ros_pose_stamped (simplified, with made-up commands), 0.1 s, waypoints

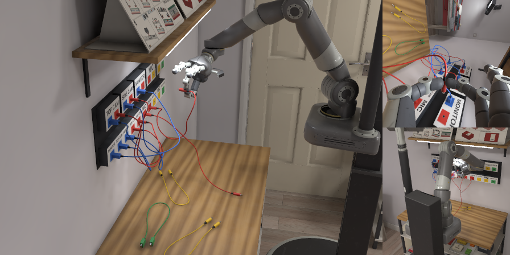R 615 288 1225, 11 91 -40, -5 41 91, 3, tips 0 -18 157, 30 95 176, 0 8 160, -30 95 176. Base. Camera -7 1846 1852, 32 -85 -42, -93 -36 1
pose: {position: {x: 0.6153, y: 0.2879, z: 1.2251}, orientation: {x: 0.008, y: 0.836, z: 0.545, w: 0.058}}
gripper: {position: 0.0026}
thumb: {thumb_x: 0.0000, thumb_y: -0.0178, thumb_z: 0.1572}
index: {index_x: 0.0303, index_y: 0.0949, index_z: 0.1764}
middle: {middle_x: 0.0000, middle_y: 0.0081, middle_z: 0.1602}
ring: {ring_x: -0.0303, ring_y: 0.0947, ring_z: 0.1757}
base: {forward: 0.0000, left: 0.0000, turn_left: 0.000}

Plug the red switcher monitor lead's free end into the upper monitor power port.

pose: {position: {x: 0.6653, y: 0.2975, z: 1.2244}, orientation: {x: -0.013, y: 0.836, z: 0.546, w: 0.051}}
gripper: {position: 0.0000}
thumb: {thumb_x: 0.0000, thumb_y: 0.0002, thumb_z: 0.1463}
middle: {middle_x: 0.0000, middle_y: -0.0216, middle_z: 0.1371}
ring: {ring_x: -0.0303, ring_y: 0.0956, ring_z: 0.1756}
base: {forward: -0.0002, left: 0.0000, turn_left: -0.001}
